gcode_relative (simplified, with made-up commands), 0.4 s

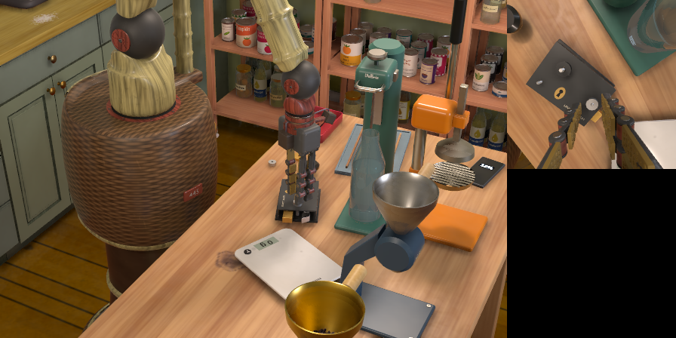R 464 89 75, 0 0 -100, 98 -19 0, 31. Camera 1482 -1096 1116, -59 61 -53, 72 70 -1

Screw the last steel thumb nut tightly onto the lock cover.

G91 G1 X-41.4 Y26.7 Z19.9 A0.0 B-0.1 C22.8 S31.4
